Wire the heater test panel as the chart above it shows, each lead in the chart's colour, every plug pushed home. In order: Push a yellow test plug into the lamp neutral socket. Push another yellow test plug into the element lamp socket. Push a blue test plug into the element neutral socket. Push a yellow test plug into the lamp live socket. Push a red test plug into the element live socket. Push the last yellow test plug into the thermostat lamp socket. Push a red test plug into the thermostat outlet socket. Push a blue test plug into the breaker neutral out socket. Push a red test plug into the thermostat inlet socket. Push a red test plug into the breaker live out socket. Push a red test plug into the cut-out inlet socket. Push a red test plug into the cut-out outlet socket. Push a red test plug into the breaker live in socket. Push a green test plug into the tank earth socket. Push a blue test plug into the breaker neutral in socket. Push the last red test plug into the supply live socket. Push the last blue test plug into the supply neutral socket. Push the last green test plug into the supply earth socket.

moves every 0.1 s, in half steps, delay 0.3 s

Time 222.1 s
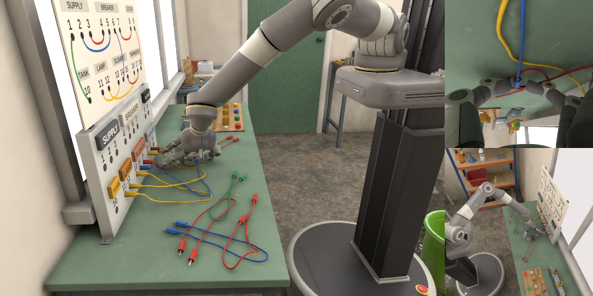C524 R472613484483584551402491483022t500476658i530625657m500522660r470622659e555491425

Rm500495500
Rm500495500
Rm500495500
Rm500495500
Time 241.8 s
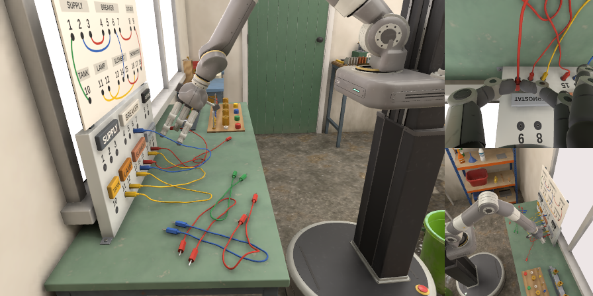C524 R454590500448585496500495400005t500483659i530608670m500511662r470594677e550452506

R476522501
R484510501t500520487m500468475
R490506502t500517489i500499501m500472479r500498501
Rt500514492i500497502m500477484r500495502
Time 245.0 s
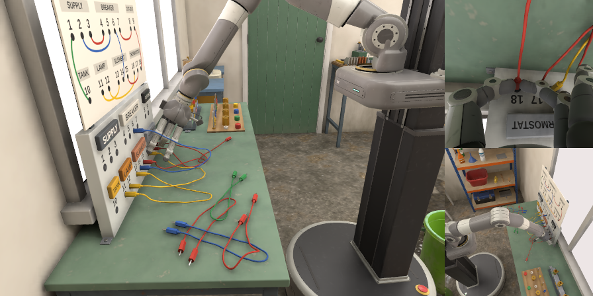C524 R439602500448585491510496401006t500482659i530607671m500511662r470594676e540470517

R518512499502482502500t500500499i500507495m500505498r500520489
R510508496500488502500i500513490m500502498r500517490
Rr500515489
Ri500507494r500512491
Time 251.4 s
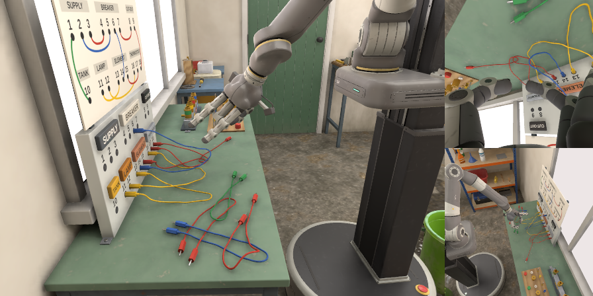C524 R502575457460584536427494432022t500476658i530622659m500522660r470624657e602451421

R530544413498556498500
R532546419498558498500
R531546431498556500500
R527550441498550500500
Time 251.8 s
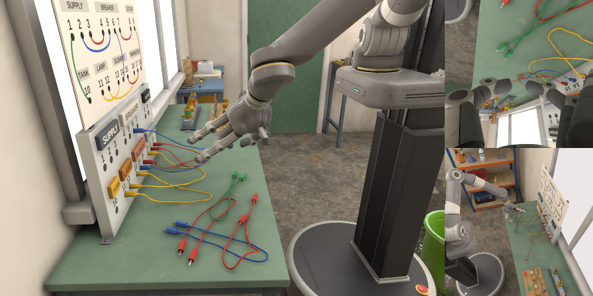C524 R508583435478584549405493469022t500476658i530622659m500522660r470624657e603470408

R522550455498542500500
R515548471498530498500
R509540484498518498500
R504528496498508500500
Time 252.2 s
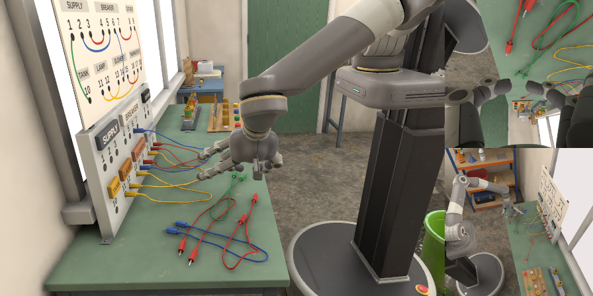C524 R515594420498584554401492509022t500476658i530622659m500522660r470624657e597486403

R502518502
hold
R500502502500500500500
hold
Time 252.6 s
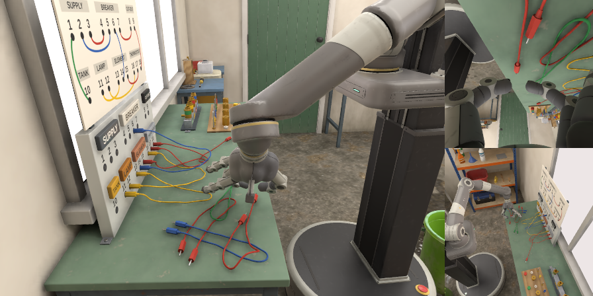C524 R517602416505584553402493521022t500476658i530622659m500522660r470624657e594491402

hold
R500516508
R501536516500502500500e496524496
R501548518e496534494
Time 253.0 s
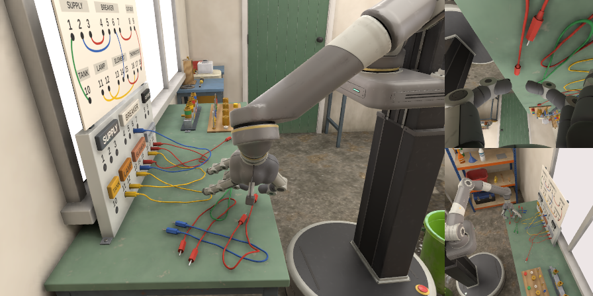C524 R517602416505584553402493521022t500476658i530622659m500522660r470624657e594491402

R501546514
R501536512
R502522508
R502510506i500502498
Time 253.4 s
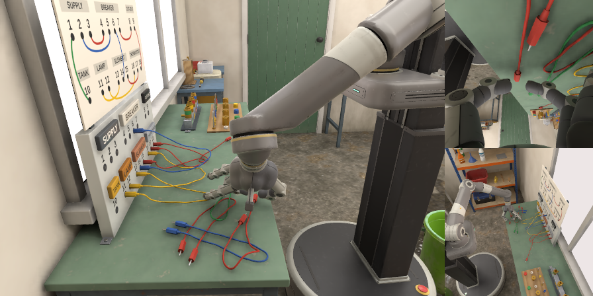C524 R517610419506584554403493522022t500476658i530622659m500522660r470624657e593498401

Rt500504500m500496500
Ri500501499m500495500
Rm500495500
R500506502t500503501m500495500
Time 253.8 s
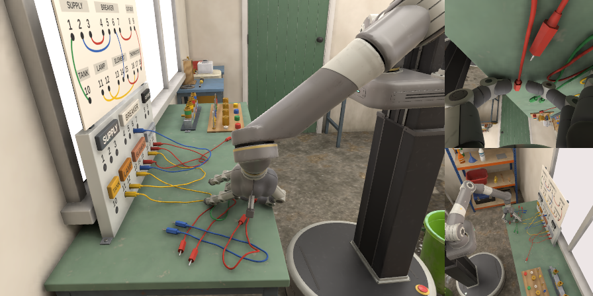C524 R517614421505584553403492522021t500477657i530624658m500521660r470624657e593498401

Rt500503501m500495500
Rm500495500
Rt500503501m500495500
Rt500503501m500495500
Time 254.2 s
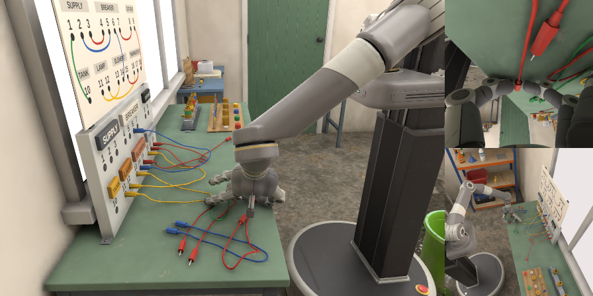C524 R517614421505585553403492521012t500480657i530624658m500516660r470624657e593498401

Rt500499500m500499499
Rt500506497i500499501m500488493r500497503
Rt500513492i500495504m500478484r500493506
Rt500518489i500491507m500471479
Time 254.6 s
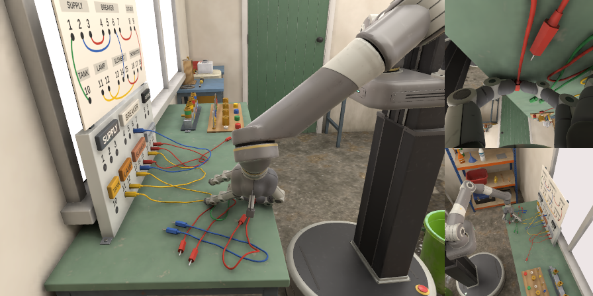C524 R517614421505585553403492521006t500482658i530624658m500512661r470624657e593498401

Ri500489509r500492506
Rt500520488i500488509m500470478r500492506
Ri500489509r500492506
Rt500520487i500489508r500492505
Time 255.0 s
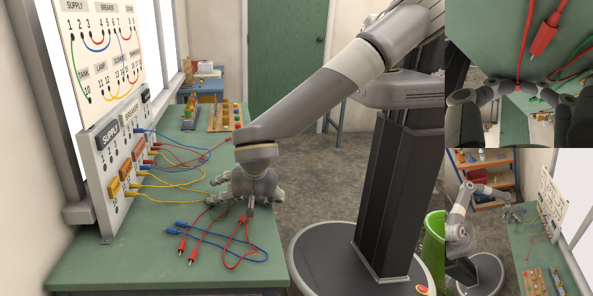C524 R517614421504585553403491521006t500482658i530621660m500511660r470618662e593498401

Ri500490508r500492505
Rr500492505
R506504502r500492505
R506498504
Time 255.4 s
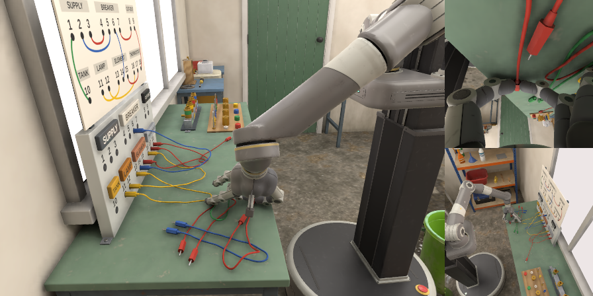C524 R517614421503585553403490521006t500482658i530618663m500511661r470609669e594498400

R504486506500500492500
R502474510500498492500
R501460522500494494500
R500450534500488496500t500517489i500498501m500474481r500499500
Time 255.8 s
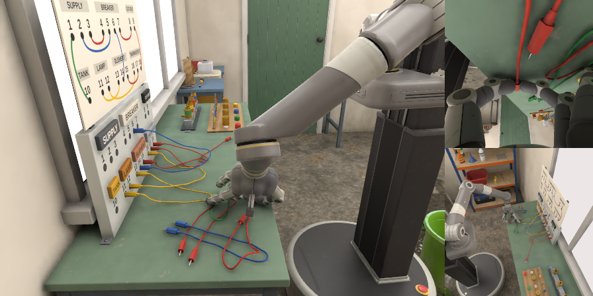C524 R517613421503585553403490521006t500482658i530614666m500511661r470600674e594497401

R500444550500482498500t500514492i500497502m500479486r500497501
R499440566500478498500t500511494m500484490r500496502
R498438584500470498500t500510494i500501499m500485491r500496501e529426519
R498440600500466498500t500512493i500503498m500482489r500498501
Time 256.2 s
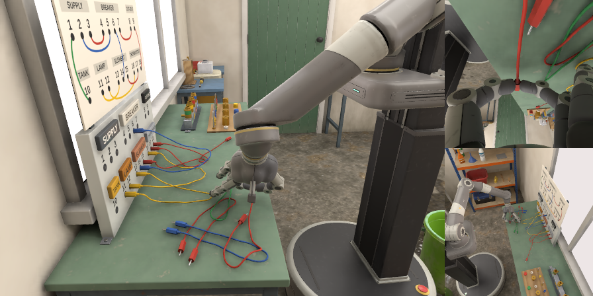C524 R517604427502585553401493514006t500482658i530606672m500511661r470599675e597486403

R501442608502462498500t500511493m500483489
R499444612502460500500t500513492m500480487r500499500
R499446614502460500500t500515491i500504497m500478485r500499500
R499446616502460498500t500517489m500475482
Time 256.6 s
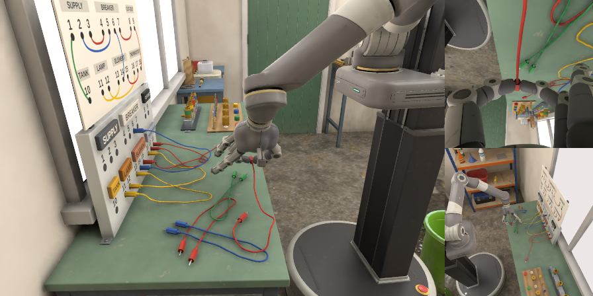C524 R517590446490585552401494491006t500482659i530603673m500511661r470595677e602468409

R499446616502460498500t500518488m500473480
R497446614502460500500t500520486i500505497m500470477
R490448596502460500500
R481450575502462498500
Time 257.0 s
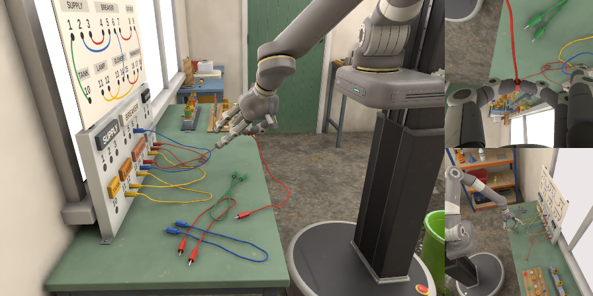C524 R517578472476585546408496460006t500482658i530602674m500511661r470594677e602448424

R468454549502464498500
R455458524502464500500
R440462493502466500500
R429466467502468500500
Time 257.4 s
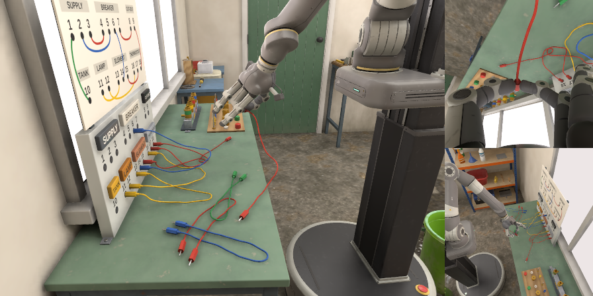C524 R514567491464586537425497434006t500482658i530607671m500511661r470594677e600432445

R418470444504468500500
R409474432502468500500
R407482432500468500500e455508520
R407488438500466500500e449512522
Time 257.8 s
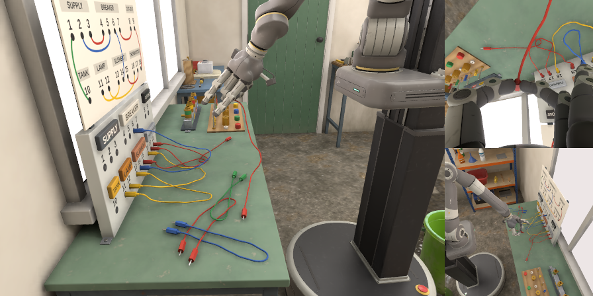C524 R499559488455585527445498417006t500482658i530608671m500511661r470594677e596428455

R406496444500464500500e439516523
R404506450500462500500e431522521
R408520460500464500500e425530525
R417530470498468500500e422532537
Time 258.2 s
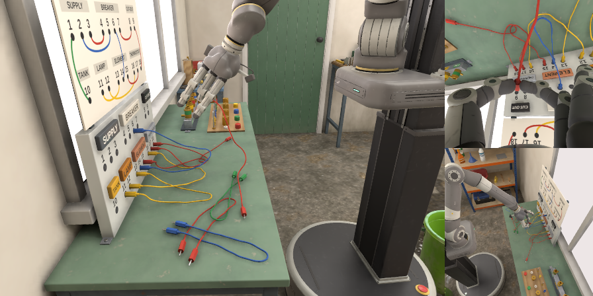C524 R478555473451585517468500405006t500482658i530608671m500511661r470594677e585431459

R427538481498474502500
R433542487498478502500
R444542490498486500500
R456540496498494500500
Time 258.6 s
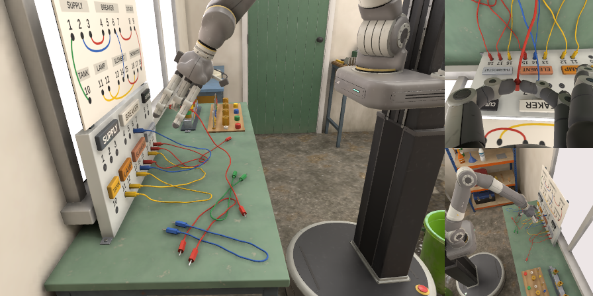C524 R459560465449586504493501400006t500482658i530608671m500511661r470594677e568439465

R470534499498496502500
R478524501
R484512499t500519487m500472480
R490506500t500515490i500498501m500477485r500496501
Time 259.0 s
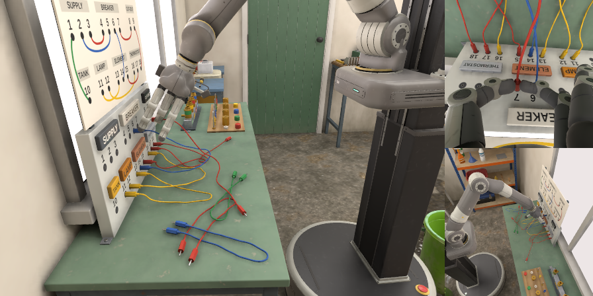C524 R447569463449586500502501400006t500482658i530608671m500511661r470594677e557446469

R494502500t500512492i500497502m500482489r500494502
Rt500510493i500498501m500485491r500497501
R500500500r500501500
Ri500501499r500503499
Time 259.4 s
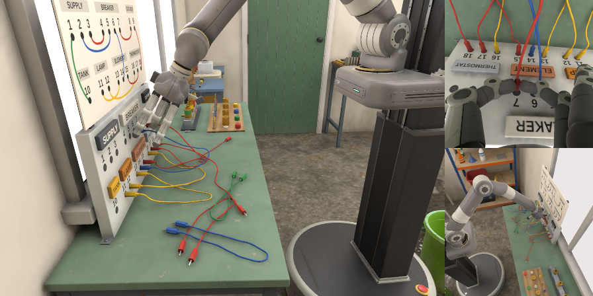C524 R444571463448585499503500400006t500482658i530606671m500511661r470592677e555448469

hold
R498500500500498498500
R494498502500494498500t500510494i500506496r500502499
R490498504500494498500
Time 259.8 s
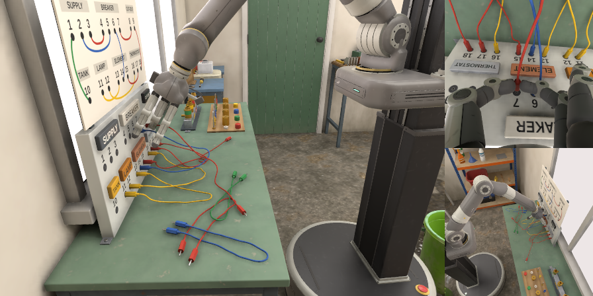C524 R443571463448585499503500400006t500482658i530602674m500511661r470592677e555449469

R490500502
R490502500
R492502500
R492500502
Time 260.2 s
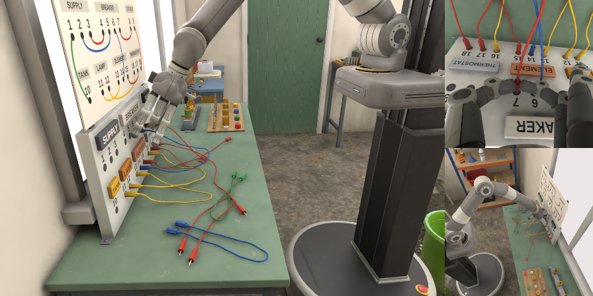C524 R442571464449586497506500400006t500482658i530602674m500511661r470593677e554449472

R492498500
R492498498
R490498498
R488498499t500512493m500480488r500501500
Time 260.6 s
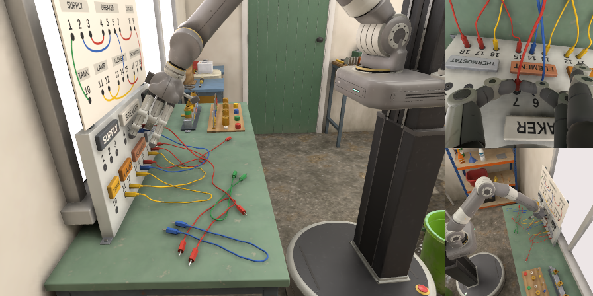C524 R440572464449586497506500400006t500482658i530603674m500511661r470594676e552451472

R486496499t500514492m500478486
R484496497t500516490m500475483
R482496497t500518489m500472480
R482496497t500520487m500470477
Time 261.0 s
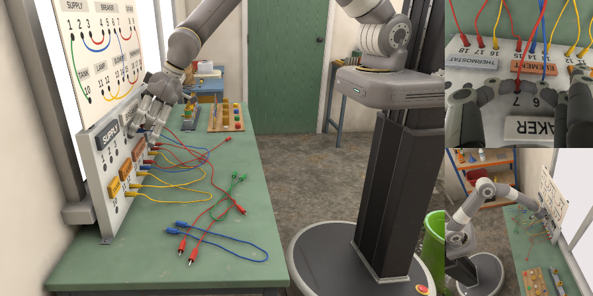C524 R439572464450586497506500400006t500482658i530603674m500511661r470594676e552451472

Rm500469476
hold
hold
R494498498500504500500t500511494i500503498m500483490
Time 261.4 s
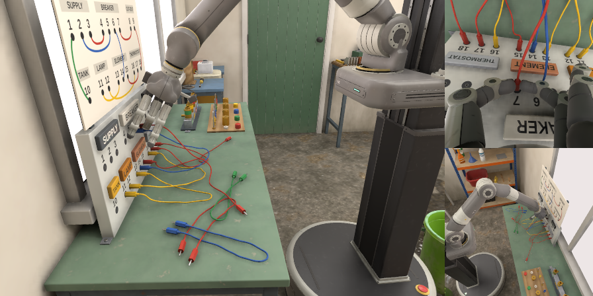C524 R439571464450586496509501400006t500482658i530603674m500511661r470594676e551451474

R500500500500502500500t500501500i500501500m500499500
R502500500500502500500t500498500m500501500
R502500498500500500500t500497500m500503500
R512504499500494502500t500495500m500504500
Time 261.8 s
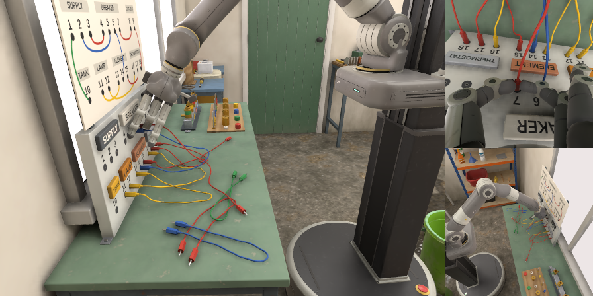C524 R439571464450586496509501400006t500482659i530602674m500511661r470594677e551451474

R522510499498486504500i500506496m500507500r500509496
R522510499498482506500t500499499i500514491m500506499r500517491
R516510499498482506500r500519489
R508508496498488504500i500512491m500502499r500515490
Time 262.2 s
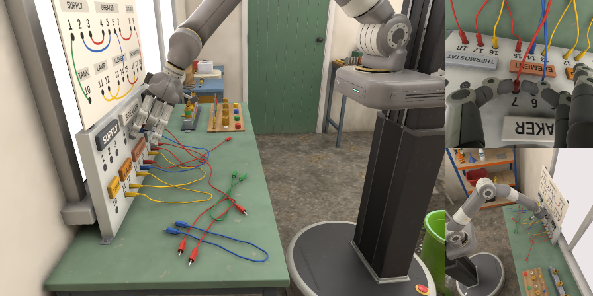C524 R441572463449586493515501401013t500478659i530604673m500515661r470596676e552449478

Rt500501500i500510492r500512491
R502500500t500501500i500508493m500500499r500511491
Rt500505500i500506495m500496500
Rm500495500
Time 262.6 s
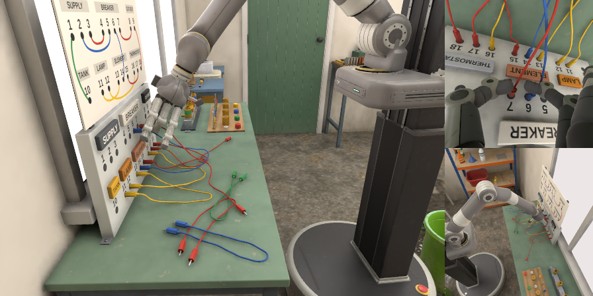C524 R443574463447584487523500403017t500479658i530619662m500519660r470616664e551449484

Rr500502498
Rt500501499m500498499
Rt500506496i500497503m500489494r500496503
Rt500500499i500499500m500497499r500501500
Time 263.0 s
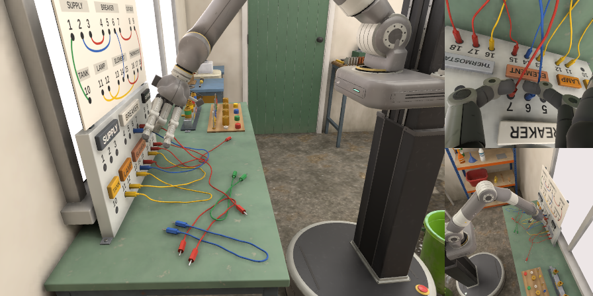C524 R444574463447584487523500403009t500483658i530625657m500515660r470624658e551449485

Rt500506497i500497502m500490495r500496503
Rt500507497i500493506m500489495r500492506
R498500500t500504499i500492506m500494498r500492506
R494498500t500501501i500492506m500500501r500492506
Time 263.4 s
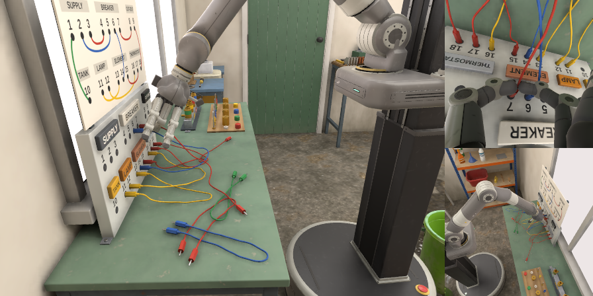C524 R443574463447584487523500403001t500485656i530622659m500509657r470623659e551449485

R488498499t500502500i500492506m500498500r500492505
R482498501t500505498i500492505m500493497r500492505
R478498501t500509496i500492505m500487494r500493505
R476498501t500512494i500492505m500482490r500494504
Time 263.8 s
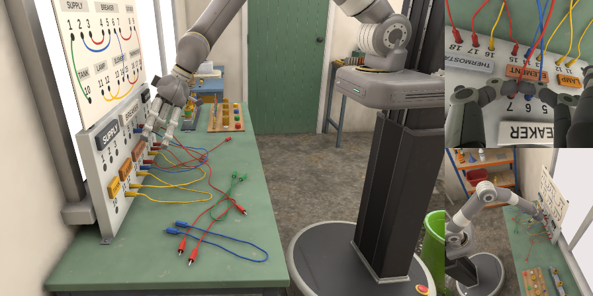C524 R443574463447584487523500403000t500486656i530614666m500508658r470613666e551449485

R474498501t500509495i500492504m500485492r500494504
R468496501t500506497i500495503m500488495r500495503
R464496500t500504498i500501500m500492497r500500501
Rt500502500i500506497m500495500r500505497
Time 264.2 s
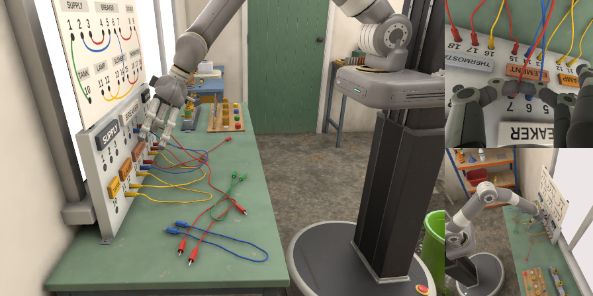C524 R442574463448584487523500403000t500489656i530604672m500508657r470605671e550450485

R466494500t500500501i500509495m500497501r500508495
Ri500509494m500497502r500509494
Ri500508494r500508494
Ri500506495r500506496
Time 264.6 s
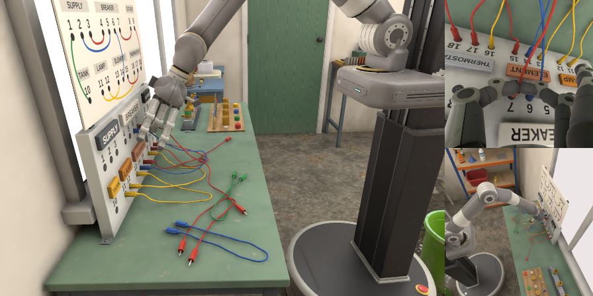C524 R441574463447584487523500403000t500488655i530607670m500509656r470607670e549451485

Ri500504497r500504497
Ri500503498r500503498
Rm500497501
R478496497t500498501i500502498m500500501r500503498
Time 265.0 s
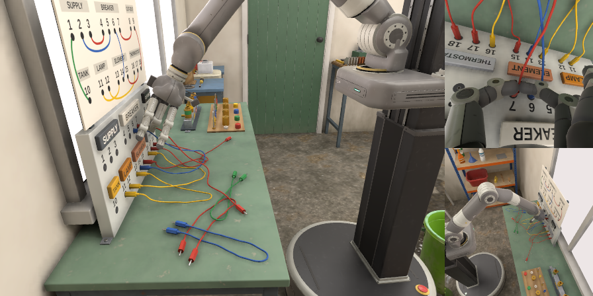C524 R440574463448584487523500403000t500488656i530615664m500509657r470616664e549451485

R482496497t500493502i500505496m500507503r500505496
R490496496t500489503i500507494m500512503r500507494
R498496496t500488503i500507495m500512503r500506495
R512492497t500488503m500511502
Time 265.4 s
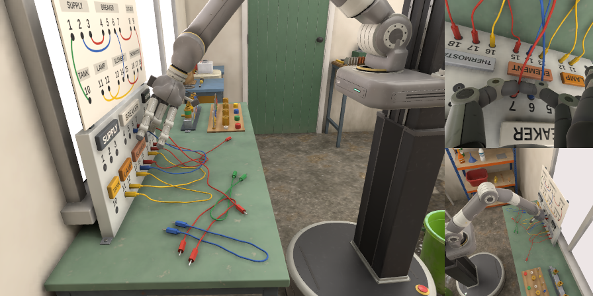C524 R440574463447584487523500403000t500487655i530618662m500510657r470619662e549451485

R524486499t500490503m500508502
R534474500t500496501m500504501
R538460498t500501500m500499500
R546458490502496506500
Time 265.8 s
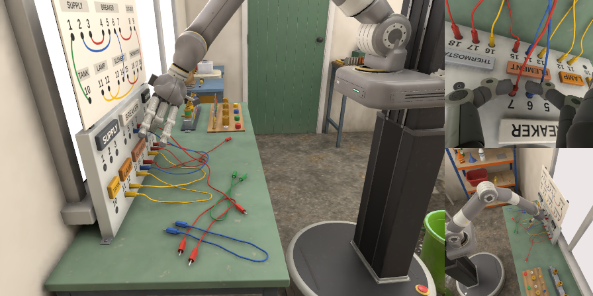C524 R442573463447584487523500403022t500476658i530625657m500522660r470625657e551449485

R553464482505490514500
R564478467507482524500
R570492455509474532500
R568506453508472536500e522486497
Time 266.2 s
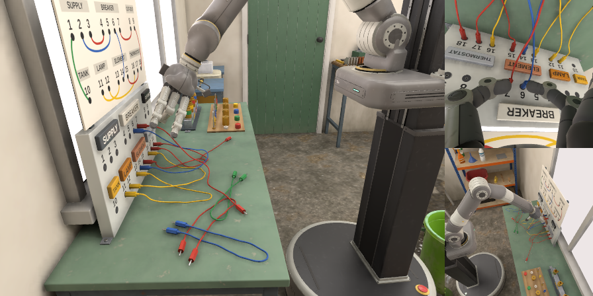C524 R452564461443581487527503404023t500476658i530625657m500522660r470625657e562439484

R564514451506470538500
R562520455504468538500
R564522451500462534500
R566526449499456528500
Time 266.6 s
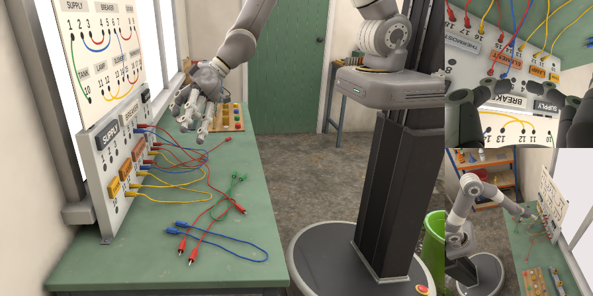C524 R467564450427565478543519412022t500476658i530625657m500522660r470625657e567435483

R556528456497452514500
R544530464496452502500
R531528475498456492500
R523528481503460484500
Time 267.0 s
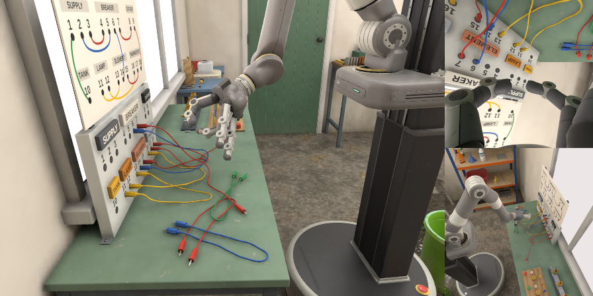C524 R481568438426550454564529429022t500476658i530625657m500522660r470625657e560440486

R517526485507462482500
R515526487507462482500e485512513
R515526487509462482500e485514487
R517528485513460485500e486514463
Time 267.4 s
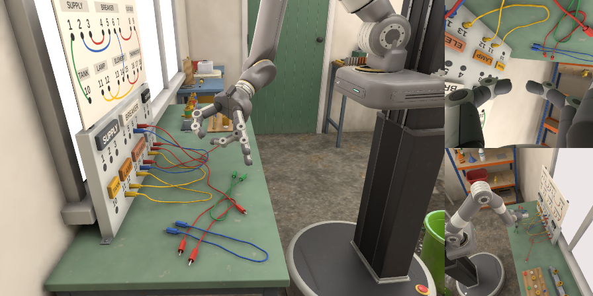C524 R488574433448556435585523453022t500476658i530625657m500522660r470625657e556443493

R519530481515458485500e482520443
R521532479517454483500e480528443
R521534475519450483500e476534447
R523536475521448485500
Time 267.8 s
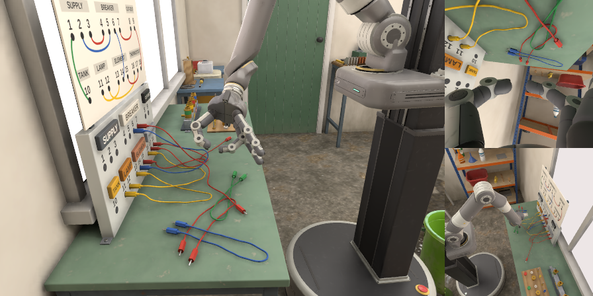C524 R493580428477566429597515482022t500476658i530625657m500522660r470625657e553447486

R525536473523446487500
R525536473524448491500
R521540473522452495500
R519544475518460497500
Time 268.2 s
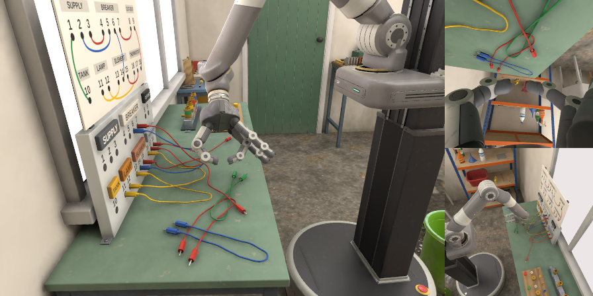C524 R499588423513577438597502523022t500476658i530625657m500522660r470625657e548455475

R517544481514470497500
R513538487510482498500
R506528492504492500500
R504518496
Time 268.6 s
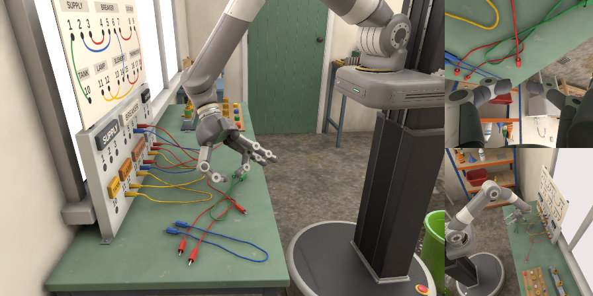C524 R503596419532583455586494550022t500476658i530625657m500522660r470625657e545463464

R502508498
hold
hold
hold
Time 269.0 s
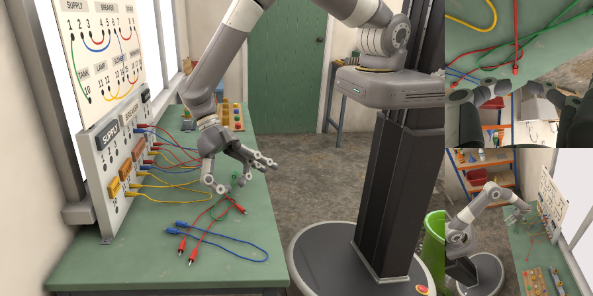C524 R505602417535584459583492555022t500476658i530625657m500522660r470625657e543468460

R502504494500488500500
R505510486500474500500
R507516480500464500500
R509520480500462502500
R509534486500474502500
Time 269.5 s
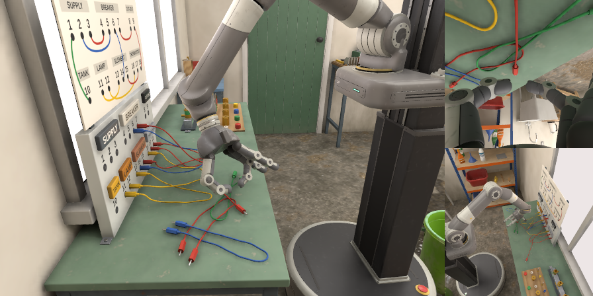C524 R505603416537584461579493560022t500476658i530625657m500522660r470625657e543471458

R504548492500488500500
R500544498
R500528500t500504500m500496500
R502512502m500495500
